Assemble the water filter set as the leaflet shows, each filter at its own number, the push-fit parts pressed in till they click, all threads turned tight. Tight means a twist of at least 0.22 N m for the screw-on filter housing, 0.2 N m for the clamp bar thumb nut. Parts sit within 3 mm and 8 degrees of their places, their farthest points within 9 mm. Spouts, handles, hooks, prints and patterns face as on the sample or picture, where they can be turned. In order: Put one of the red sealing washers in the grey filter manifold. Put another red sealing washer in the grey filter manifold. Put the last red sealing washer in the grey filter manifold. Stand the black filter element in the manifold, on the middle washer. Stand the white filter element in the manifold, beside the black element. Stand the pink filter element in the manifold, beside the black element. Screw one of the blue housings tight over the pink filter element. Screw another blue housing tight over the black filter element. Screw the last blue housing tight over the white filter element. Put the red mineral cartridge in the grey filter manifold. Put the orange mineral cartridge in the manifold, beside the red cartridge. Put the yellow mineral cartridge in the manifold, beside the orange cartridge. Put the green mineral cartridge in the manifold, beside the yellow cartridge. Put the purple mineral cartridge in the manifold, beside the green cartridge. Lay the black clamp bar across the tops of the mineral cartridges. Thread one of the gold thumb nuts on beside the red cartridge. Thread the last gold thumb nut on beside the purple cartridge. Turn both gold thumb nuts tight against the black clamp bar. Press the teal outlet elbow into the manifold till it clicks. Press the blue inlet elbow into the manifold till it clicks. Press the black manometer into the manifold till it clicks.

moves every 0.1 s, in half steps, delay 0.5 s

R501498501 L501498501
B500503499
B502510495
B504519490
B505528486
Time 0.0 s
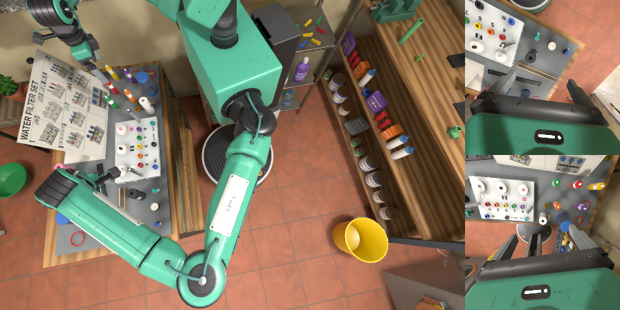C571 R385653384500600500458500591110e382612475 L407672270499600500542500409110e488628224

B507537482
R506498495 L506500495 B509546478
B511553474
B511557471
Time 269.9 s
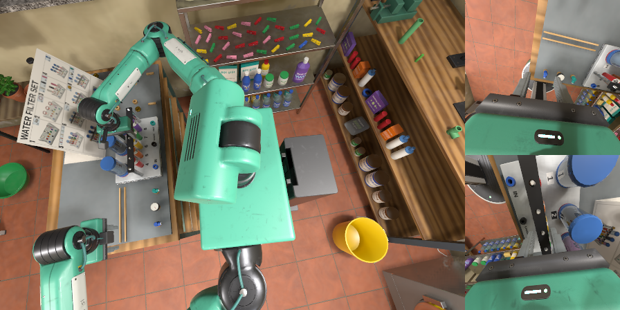C571 R396697336500600501402501481034e434654419 L408680240500600500479500598050e434637151

hold
hold
hold
hold
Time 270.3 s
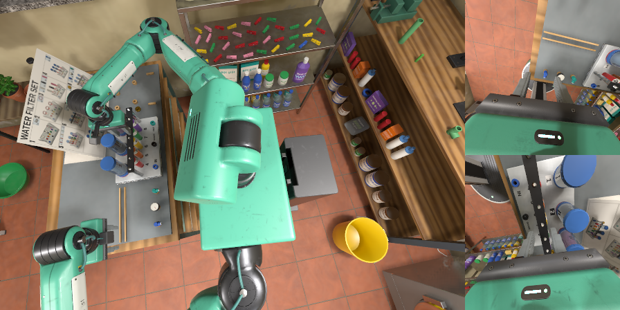C571 R396687336500600501402501481034e433649418 L408681240500600500479500598050e434637151

hold
B500494503
B499484509
B498473516
B497463522
B497454528
B497446532
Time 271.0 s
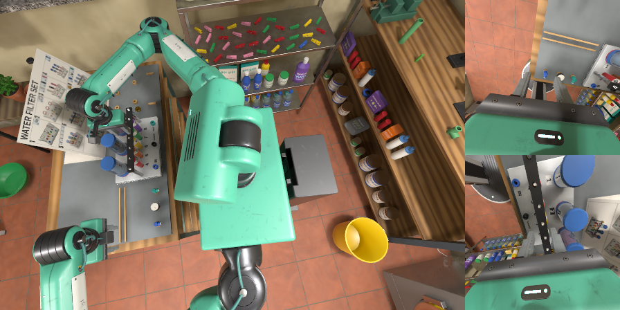C571 R396686336500600501402501481034e433649418 L408681240500600500479500598050e434637151

B498440536
B498437538
B497433540
B497434539
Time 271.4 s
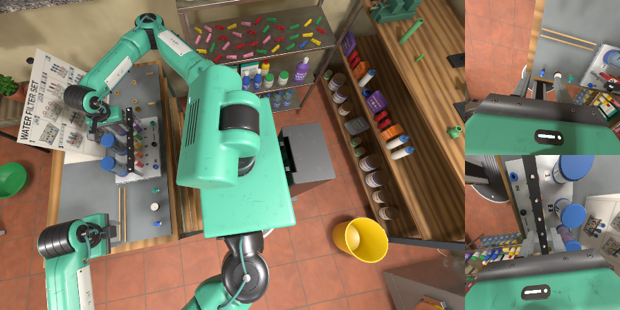C571 R393686340500600502403501477034e427649425 L409681245500600501475499597050e440637158

B497436538
B497439536
B497446532
B497452528
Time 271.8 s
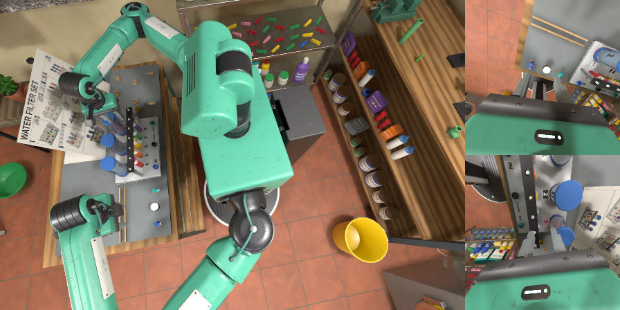C571 R385686352500600501406501467034e410649439 L412680259500600500465500594050e451637175

B498462523
B498470518
B499482511
hold
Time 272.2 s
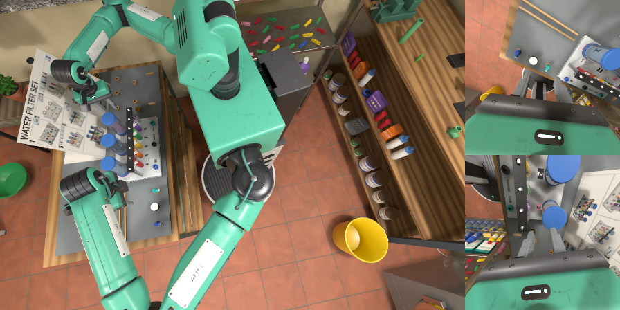C571 R376686365500600501410501456034e390649453 L412680275500600500454500589050e461637196

hold
hold
hold
hold
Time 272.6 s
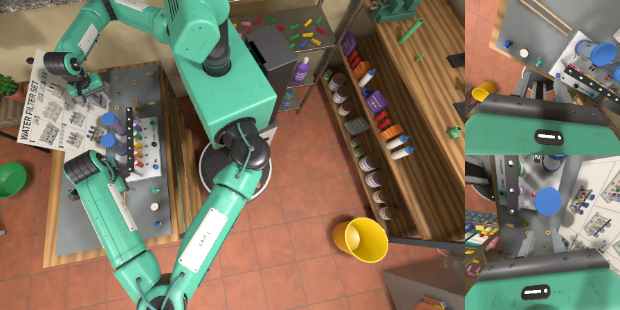C571 R368686372500600501414501449034e375649461 L412680285500600500448500585050e467637210

hold
hold
hold
hold
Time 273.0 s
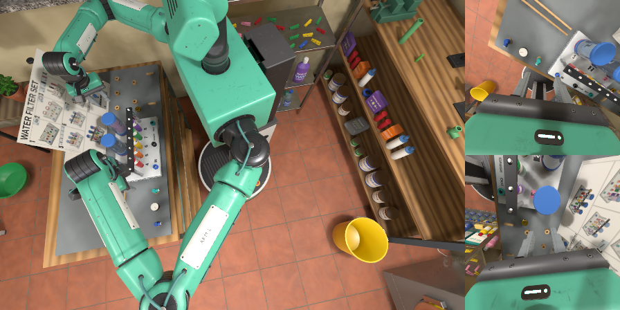C571 R369686371500600502414501449034e375649461 L412681284500600500447500585050e467637210

R503488503500496500500 L509496489500496500500
R501478510500490500500 L514494477500494500500
R497470524500476500500 L525492456500488500500
R493466538500460500500 L534492438500482500500
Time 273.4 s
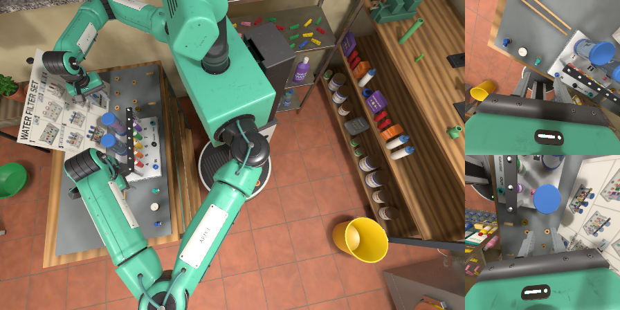C571 R368686372500600501414501449034e375649461 L412680285500600500447500585050e467637211

R488470550501444501500 L542494423500478500500
R485478561501432501509 L545498418500476500500
R480484565500428500500 L546500416500474500500
R478488565500426500500 L543500419500476500500
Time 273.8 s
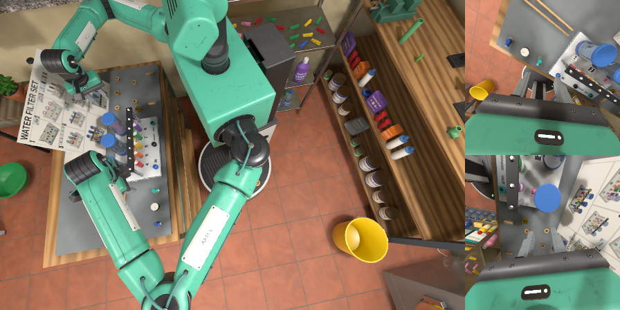C571 R368684373500600501416501446034e376648462 L413680283500600500445500584050e470637209

R476490564500424500500 L536504429499480499500
R473492564500424500500 L529506442499484499500
R469496562501424501500 L522504462500488500500
R468498560501424501500 L513502478500492500500e524498497
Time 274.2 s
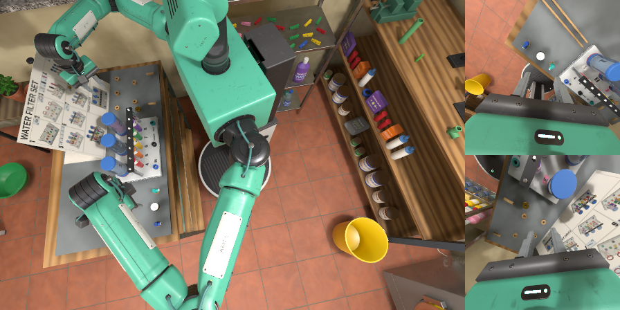C571 R365679383499600501443501418040e381646471 L421679267500600500433499574050e487638202

R468498558500424500500 L506500492e507496499
R465500557500424500500 L503500497e500498500
R463502554501424501500
R461502553501424501500
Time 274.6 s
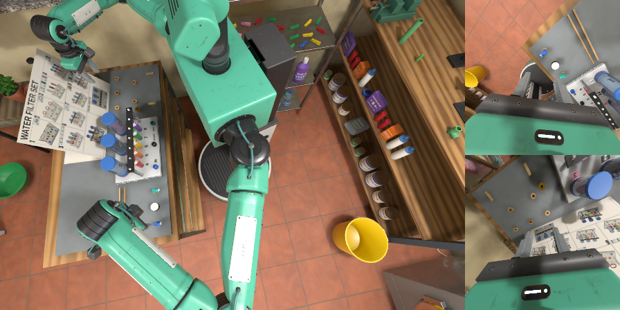C571 R359677399499600500503500400043e392645483 L429680251500600500422500562050e506640198

R462504550500424500500
R459506550501424499500
R456508547503424500500
R452512545501424501500
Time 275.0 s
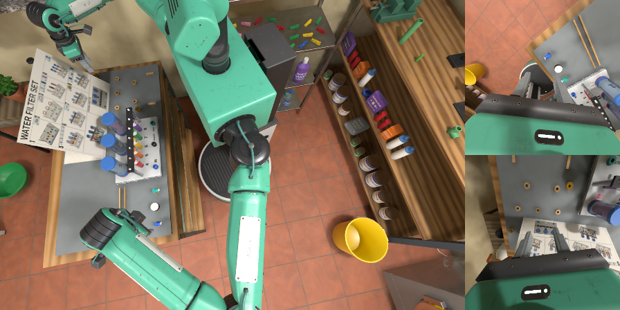C571 R352677410499600500550500413043e397644488 L430681249500600500420500560050e508639198

R451514544500426500500
R451516544500426500500e489498494
R448524541501424501500e488502489
R445532538501424501500e484506488
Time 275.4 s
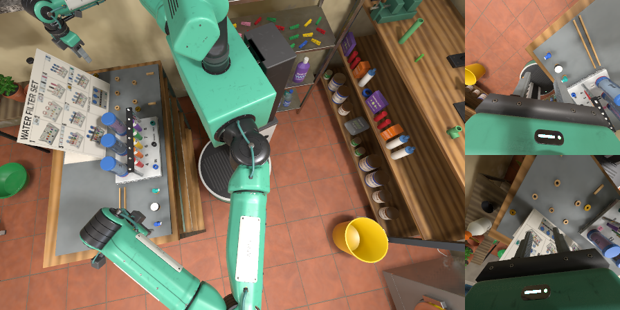C571 R342678422500600500592500461043e401644490 L430681249500600500420500560050e508639198

R450546534503432500500e482508486
R456558528501442501500
R472574520500458500500
R484588512500474500500
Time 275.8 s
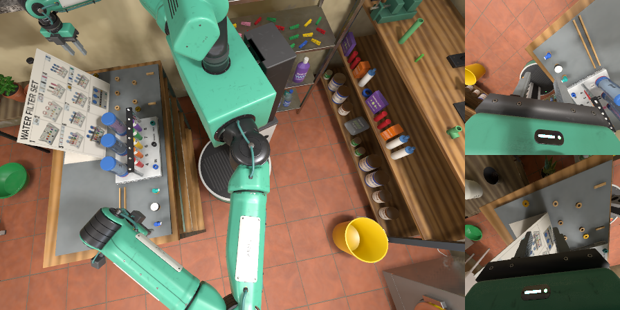C571 R332681431501600499600499508043e401644490 L430681249500600500420500560050e508639198

R494596505501488501500
R501598501
R504590499
R504574499
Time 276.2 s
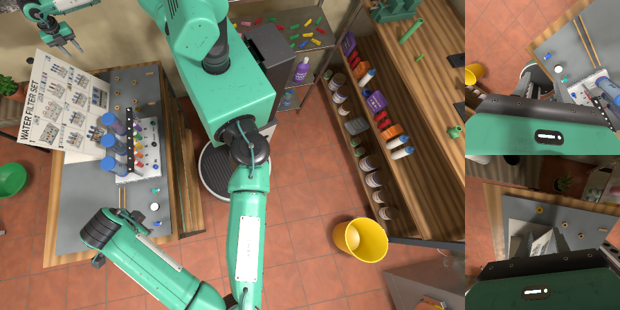C571 R320693439500600500581500559043e398647488 L430681249500600500420500560050e508639198

R503548500
R503528500
hold
R504500499
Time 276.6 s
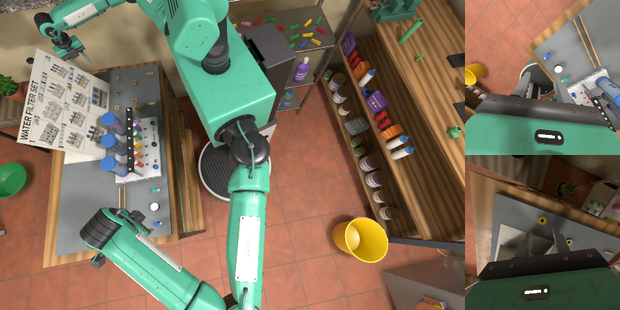C571 R318712440500600500576499565043e397650487 L430681249500600500420500560050e508639198

hold
hold
hold
hold
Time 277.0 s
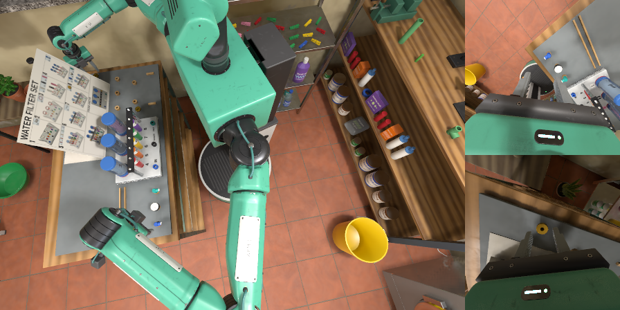C571 R318725440500600500576499565043e396653486 L430681249500600500420500560050e508639198

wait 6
R500514500
R499530501
R501530501
R503518500500500500467
R503506500 L504498499
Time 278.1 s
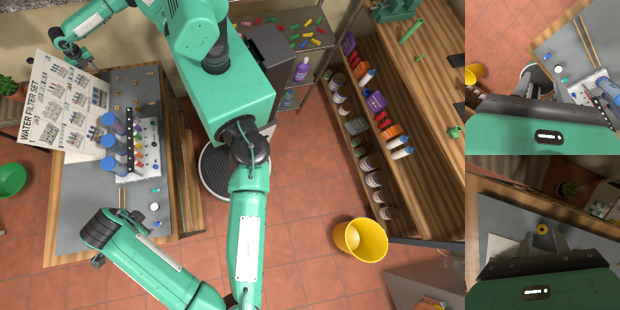C571 R318724440500600500576500565043e396653486 L430681249500600500420500560050e508639198

hold
hold
R501494499
R501474499
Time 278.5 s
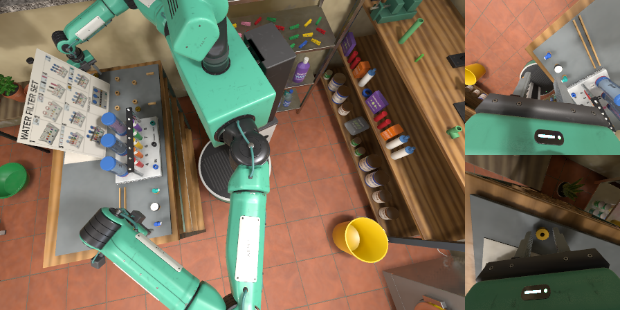C571 R318730440500600500576500565043e396654485 L430681249500600500420500560050e508639198

R501448499
R501416499
R503390500
R503378500
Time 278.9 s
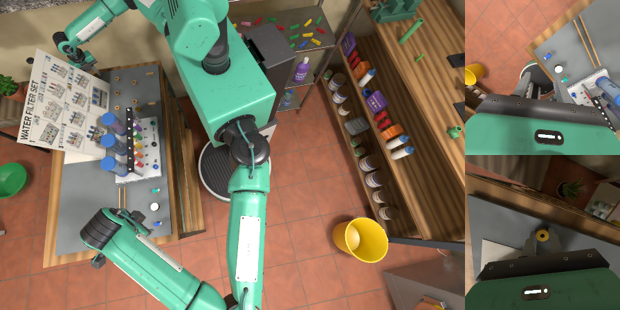C571 R318731440500600500576499565025e396655485 L430681249500600500420500560050e508639198

R501378499
R502384496e495478497
R505394493500498500500e492480494 L501500499
R514412480500490500500e491488492
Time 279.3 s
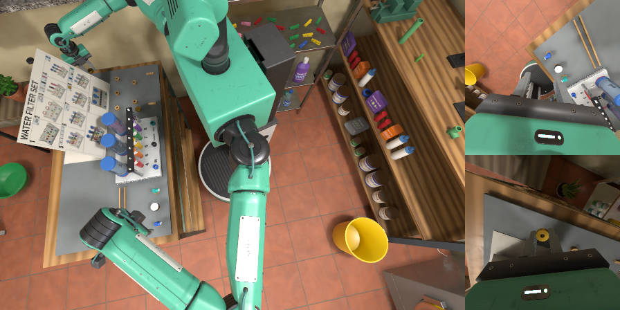C571 R317717440500600500576500565025e397652486 L430681249500600500420500560050e508639198

R527430461500482500500e485488489
R539448439500474500500e485494486
R549460422500466500500e484500485
R554474413499460499500e476498479
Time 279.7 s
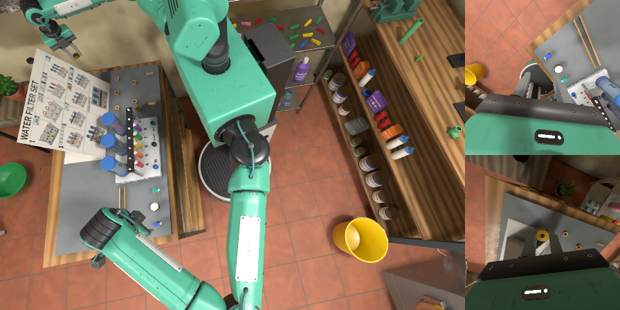C571 R318692439500600500576500565025e397647487 L430681249500600500420500560050e508639198

R557480410499458499500
R557484407500458500500
R558488406500458500500
R560490407499458499500
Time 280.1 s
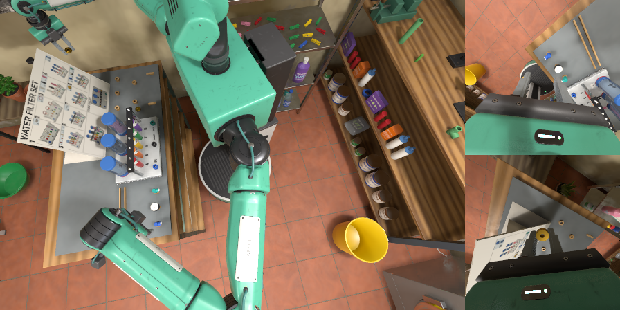C571 R324678429499600500564500576025e395645486 L430681249500600500420500560050e508639198

R558492409499458499500
R557494410499460499500
R560498407499458499500
R558498409500458500500
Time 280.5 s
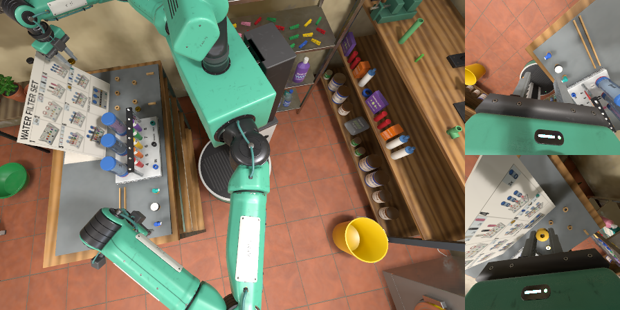C571 R337675407500600501534500594025e389645480 L430681248500600500420500560050e508639198

R558498409500458500500e457498436
R558500409497458500500e460480437 Le496504498
R558502409497458500500e462482430
R558502409500460500500e461490420 Le500494500
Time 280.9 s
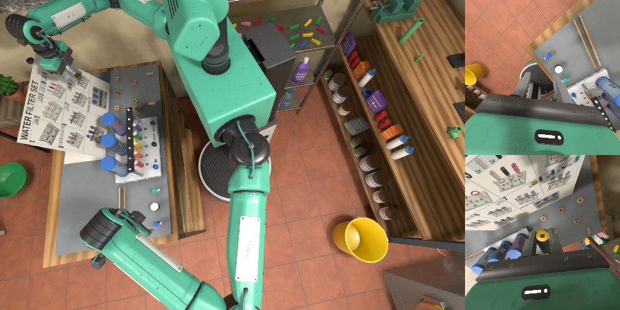C571 R349674388500600500503500600025e381646470 L430681248500600500420500560050e508639198

R558504409500460500500e463488416
R558504409499458499500e467478414 Le496494501
R559506410499458499500e471488410
R556506413497458500500e476500406
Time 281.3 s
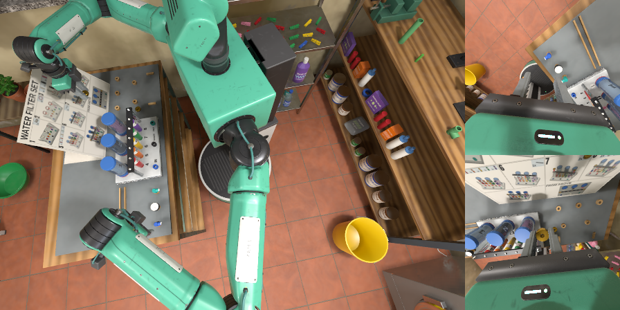C571 R359674370500600500475500597025e374645460 L430681248500600500420500560050e508640198

R556508413499458501500e480500402
R558510411500458500500
R559512410500460500500
R557514410499460499500
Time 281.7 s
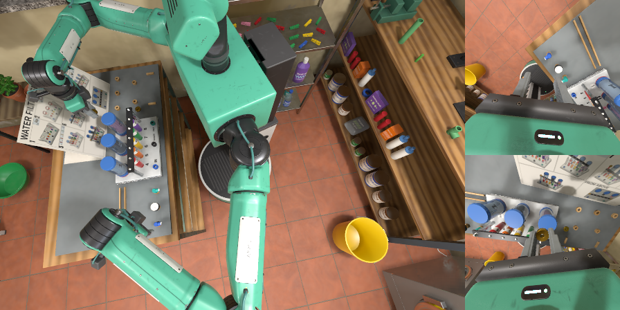C571 R371676350500600501447500585025e366641442 L430681248500600500420500560050e508638198

R556516413497458500500
R556522416497458500500
R556528416499460501500
R545532431499468501500
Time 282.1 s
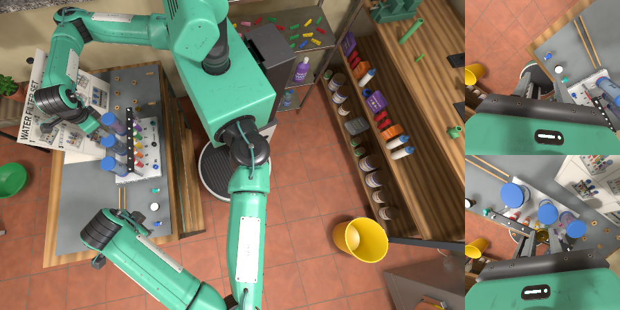C571 R383678330500600501423500564025e362640421 L430681248500600500420500560050e508639198

R536534450499476499500
R520532471499484499500
R509522489
R504510499499498501500
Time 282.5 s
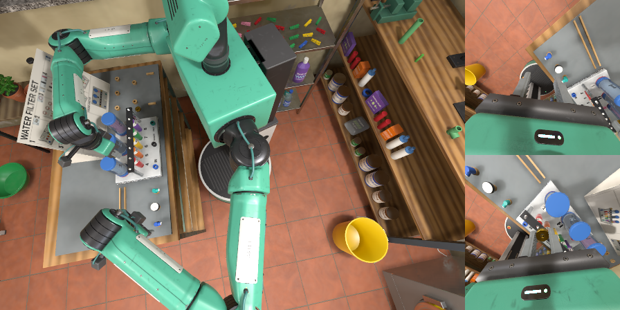C571 R396684308500600501406500533025e363643392 L430681248500600500420500560050e508639198

hold
hold
hold
hold
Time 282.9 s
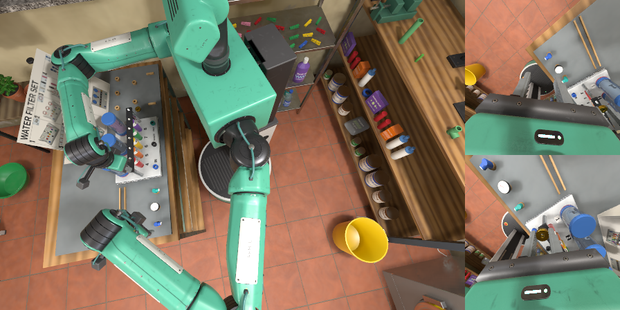C571 R401690300501600500402500521025e365647384 L430681248500600500420500560050e508639198

hold
R498498507
hold
hold
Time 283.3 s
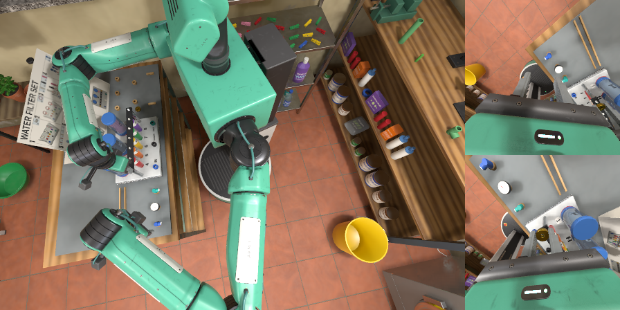C571 R402691299500600500402500521025e365647384 L430681248500600500420500560050e508639198

hold
hold
hold
hold
R501504510
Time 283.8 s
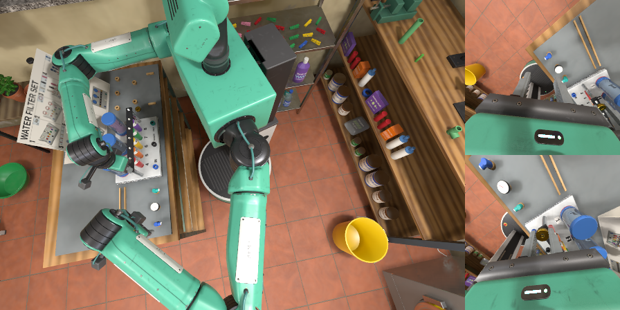C571 R401691300500600500402500521025e365647384 L430681248500600500420500560050e508639198

R499508514
R498510515
R498510515501500501500
R499510511
R501510504500500500500
R501512501
R501512504
R501506504
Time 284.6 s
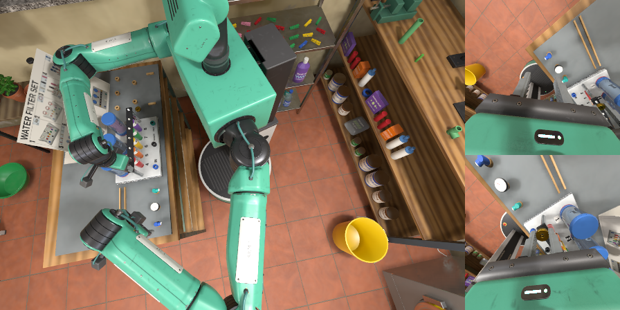C571 R401693302500600500402500521025e365648386 L430681248500600500420500560050e508639198

R501500504500508500500
R501500504500546500500
R501500504500586500500
R501500504500604500500
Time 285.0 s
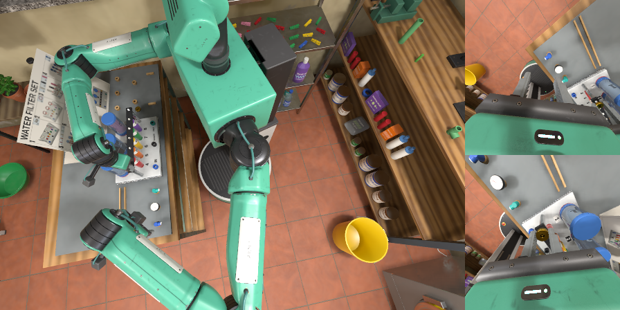C571 R401695303500600501402500521025e364650387 L430681248500600500420500560050e508639198

R501500504500608500500
R501500504500612500500
R501500504500610500500
R501500504500610500500
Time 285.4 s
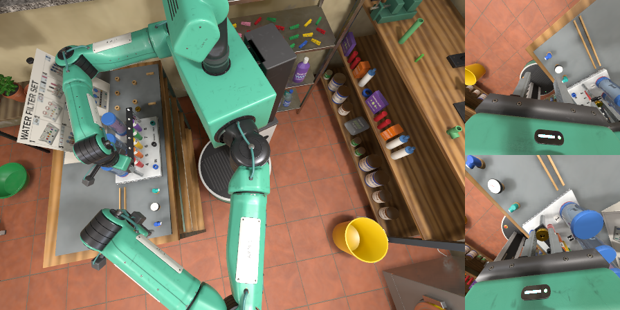C571 R401696303500600500406499535025e365650387 L430681248500600500420500560050e508639198

R501500504500610500500
R501500504500610500500
R501500504499608499500
R501500504499610499500
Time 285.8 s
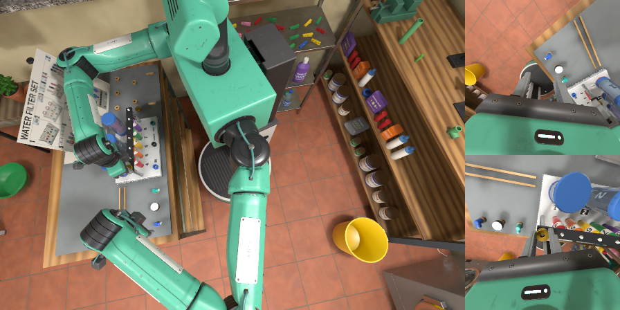C571 R401696303499600501470499595025e365652387 L430681248500600500420500560050e508639198

R501500504500612500500
R501500504500610500500
R501500504500608500500
R501500504500610500500
